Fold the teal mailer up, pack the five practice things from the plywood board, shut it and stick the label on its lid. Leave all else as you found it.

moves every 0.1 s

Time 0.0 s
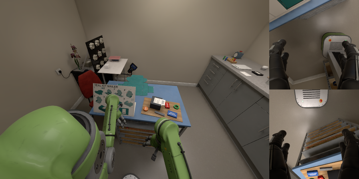C541 R537656292500600500415500552126t518426647i518574647m482574647r482426647e553621222 L467676349500600500585500448126t518574647i518426647m482426647r482574647e470630274 E532540

R500500499 L500499499
E492501
E471502
E441504
E407506
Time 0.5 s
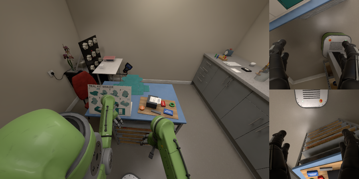C541 R531656295500600500410500544126t518426647i518574647m482574647r482426647e553621227 L456675345500600500590500456126t518574647i518426647m482426647r482574647e466630270 E527541

E377509
E355510
E344511
E342511
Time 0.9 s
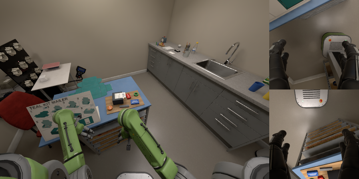C543 R493656299500600500400500491126t518426647i518574647m482574647r482426647e547620251 L403675302500600500600500509126t518574647i518426647m482426647r482574647e450629244 E496543

R501499499 E352511
E373509
E402507
E438505
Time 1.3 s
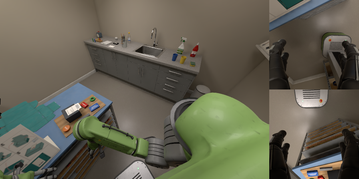C545 R457655281500600500421500439126t518426647i518574647m482574647r482426647e528619270 L379674236500600500579500561126t518574647i518426647m482426647r482574647e450628212 E463545

hold
hold
hold
hold
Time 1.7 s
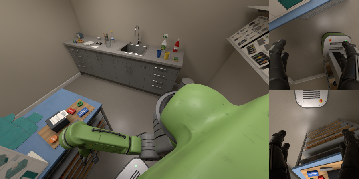C546 R452654275500600500428500431126t518426647i518574647m482574647r482426647e523619272 L379673222500600500572500569126t518574647i518426647m482426647r482574647e453628206 E457546

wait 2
E501500
E514503
E541511
E576520
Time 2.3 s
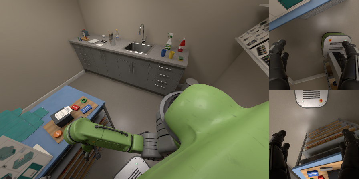C547 R456654280500600500423500437126t518426647i518574647m482574647r482426647e527619271 L379673232500600500578500563126t518574647i518426647m482426647r482574647e451627210 E462547

E607529
E624533
E623533
E604528
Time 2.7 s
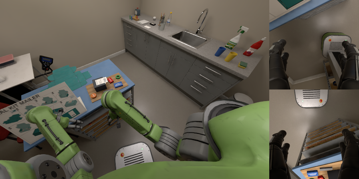C555 R485651299500600500402500481126t518426647i518574647m482574647r482426647e544616258 L396670293500600500598500519126t518574647i518426647m482426647r482574647e449625240 E490555

E570518
hold
hold
hold
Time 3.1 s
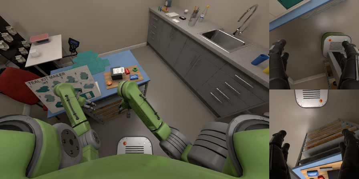C557 R498650302500600500400500499126t518426647i518574647m482574647r482426647e548615251 L409669312500600500600500501126t518574647i518426647m482426647r482574647e451624250 E500557

hold
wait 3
B500498501
B501495504
B501490508
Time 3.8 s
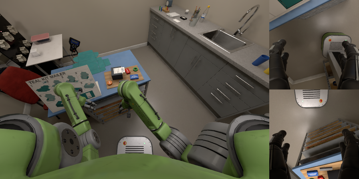C557 R498650302500600500400500499126t518426647i518574647m482574647r482426647e549615251 L409670313500600500600500501126t518574647i518426647m482426647r482574647e452624251 E500557

B502486511
B503481514
B504477518
B504472522
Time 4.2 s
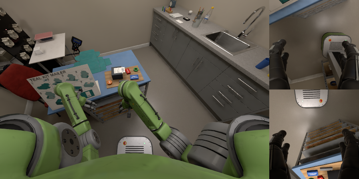C557 R499650302500600500400500499126t518426647i518574647m482574647r482426647e549615251 L410669313500600500600500501126t518574647i518426647m482426647r482574647e452624251 E500557

B505468525
B506464528
B507460531
B507456534
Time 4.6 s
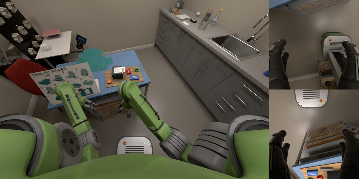C557 R499650302500600500400500499126t518426647i518574647m482574647r482426647e549615251 L409669313500600500600500501126t518574647i518426647m482426647r482574647e452624251 E500557

B508452537
B509449540
B510446543
B510443544
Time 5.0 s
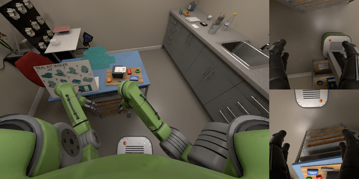C557 R498650302500600500400500499126t518426647i518574647m482574647r482426647e549615251 L409669313500600500600500501126t518574647i518426647m482426647r482574647e451624251 E500557

B511439547
B512436549
B512434552
B512432553
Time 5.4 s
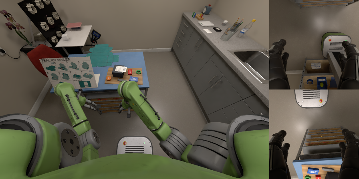C557 R498650302500600500400500499126t518426647i518574647m482574647r482426647e549615251 L409669313500600500600500501126t518574647i518426647m482426647r482574647e452624251 E500557

B513430555
B514428556
B514427557
B515425558
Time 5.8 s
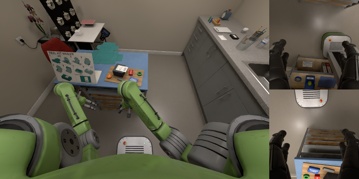C557 R498650302500600500400500499126t518426647i518574647m482574647r482426647e549615251 L409669313500600500600500501126t518574647i518426647m482426647r482574647e451624251 E500557

B515424559
B515424560
B515424560
B515423561
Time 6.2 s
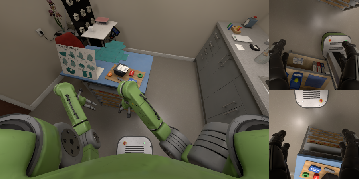C557 R498650302500600500400500499126t518426647i518574647m482574647r482426647e548615251 L409669313500600500600500501126t518574647i518426647m482426647r482574647e451624251 E500557

B515422561
B515423560
B515424559
B514425559
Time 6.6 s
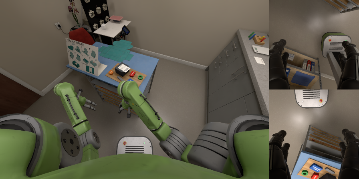C557 R498650302500600500400500499126t518426647i518574647m482574647r482426647e548615251 L409669313500600500600500501126t518574647i518426647m482426647r482574647e451624251 E500557

B514426558
B514427557
B514428556
B513430554
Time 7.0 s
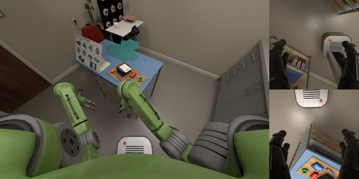C557 R498650302500600500400500499126t518426647i518574647m482574647r482426647e548615251 L409669313500600500600500501126t518574647i518426647m482426647r482574647e451624251 E500557

B512432553
B512435551
B512438549
B511440546
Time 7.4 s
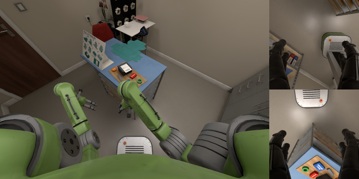C557 R498650302500600500400500499126t518426647i518574647m482574647r482426647e548615251 L409669313500600500600500501126t518574647i518426647m482426647r482574647e451624251 E500557

B510443544
B509447542
B509450539
B508453537
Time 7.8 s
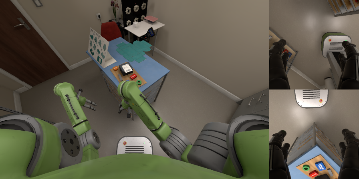C557 R498650302500600500400500499126t518426647i518574647m482574647r482426647e548615251 L409669313500600500600500501126t518574647i518426647m482426647r482574647e451624251 E500557

B507457534
B506461530
B506465527
B505470524
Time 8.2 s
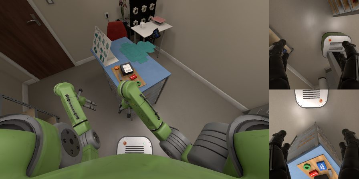C557 R498650302500600500400500499126t518426647i518574647m482574647r482426647e548615251 L409669313500600500600500501126t518574647i518426647m482426647r482574647e451624251 E500557

B504474521
B503478517
B503482514
B502487510
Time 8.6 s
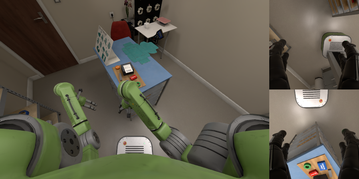C557 R498650302500600500400500499126t518426647i518574647m482574647r482426647e548615251 L409669313500600500600500501126t518574647i518426647m482426647r482574647e451624250 E500557

B501491506
hold
hold
hold
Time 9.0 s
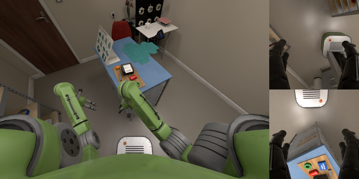C557 R498650302500600500400500499126t518426647i518574647m482574647r482426647e548615251 L409669313500600500600500501126t518574647i518426647m482426647r482574647e451624250 E500557

hold
hold
hold
hold
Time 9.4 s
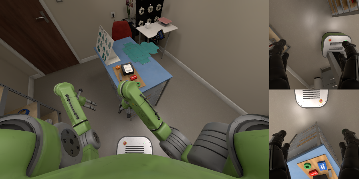C557 R498650302500600500400500499126t518426647i518574647m482574647r482426647e549615251 L409669313500600500600500501126t518574647i518426647m482426647r482574647e451624251 E500557

R501503499e500504500 L501503499e500504500
R501510499e500511500 L501510499e500511500
R500517499e500517500 L500517499e500517500
R500518499e500518500 L500517499e500518500
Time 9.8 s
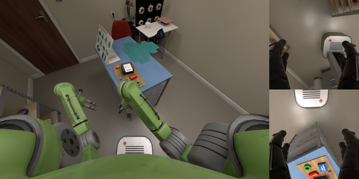C557 R498650302500600500400500499126t518426647i518574647m482574647r482426647e548615251 L409670313500600500600500501126t518574647i518426647m482426647r482574647e451624251 E500557

R501512499 L500511499e500513500
L501504499
R501500499
hold
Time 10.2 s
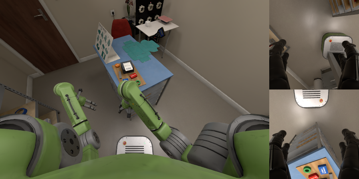C557 R498650302500600500400500499126t518426647i518574647m482574647r482426647e548615251 L409669313500600500600500501126t518574647i518426647m482426647r482574647e451624250 E500557

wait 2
Lt500501500i500499500m500499500r500501500
Lt500508496i500492496m500492496r500508496
Lt500517489i500482490m500482490r500518490
Lt500524484i500476485m500476485r500524485
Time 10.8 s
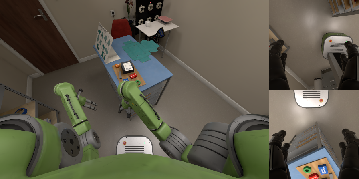C557 R498650302500600500400500499126t518426647i518574647m482574647r482426647e548615251 L409669313500600500600500501126t518582643i518419643m482419643r482581643e451624250 E500557

Lt500519484i500479485m500479485r500521485
Lt500511490
hold
hold
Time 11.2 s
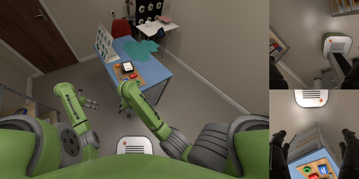C557 R498650302500600500400500499126t518426647i518574647m482574647r482426647e548615251 L409669313500600500600500501126t518601627i518399630m482399630r482601630e451624251 E500557

hold
Rt500499499i500502499m500502499r500498499
Rt500492496i500508496m500508496r500492496
Rt500482489i500518490m500518490r500482490
Rt500477484i500524485m500524485r500476485
Rt500481484i500521485m500521485r500479485
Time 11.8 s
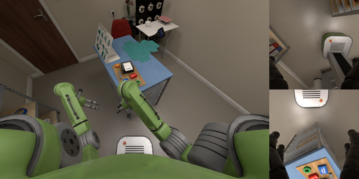C557 R498650302500600500400500499126t518410637i518589639m482589639r482411639e548615251 L409669313500600500600500501126t518601627i518399630m482399630r482601630e451624251 E500557

Rt500489490i500513490m500513490r500487490
hold
hold
hold
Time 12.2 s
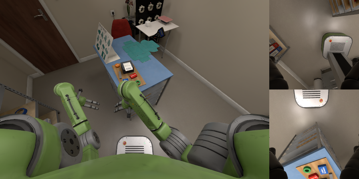C557 R498650302500600500400500499126t518399627i518601629m482601629r482399629e548615251 L409669313500600500600500501126t518601627i518399630m482399630r482601630e451624251 E500557

R513499511t500505504i500494504m500494504r500506504 L512499511t500495504i500506503m500506503r500494503
R523499521t500511509i500488508m500488508r500512508 L522499522t500489509i500512507m500512507r500488507
R520500517t500512509i500487508m500487508r500513508 L519499519t500488509i500513508m500513508r500487508
Rt500512509i500488507m500488507r500512507 L509499507t500488510i500512509m500512509r500488509
